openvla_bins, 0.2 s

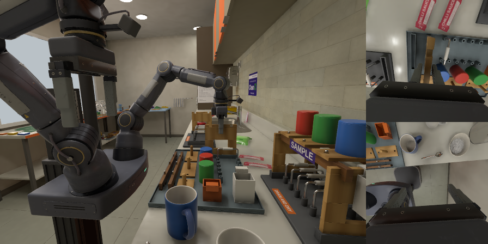R -165 -15 322, 3 98 18, -13 18 -98, 110. L 184 42 838, 3 98 18, -12 18 -98, 25. Base. Camera 341, -3 -98 -18

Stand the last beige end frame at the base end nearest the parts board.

128 128 128 128 128 128 255 128 128 128 128 128 128 0 128 128 128
